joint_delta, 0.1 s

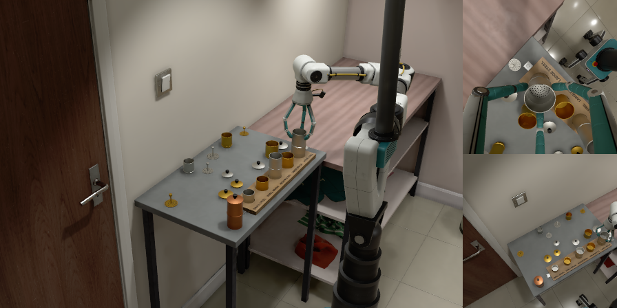R joints 89 85 -76 132 96 -97 -54, 416 -390 111, 0 1 -100, -21 98 1, 54, tips 0 -33 199, 28 17 199, -30 18 199. Torso joints 317. Base. Camera -365 1523 1223, 43 -75 -51, -87 -50 0

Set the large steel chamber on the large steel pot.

R511496512496517482502502t500499500i500501500m500501500 B500500500
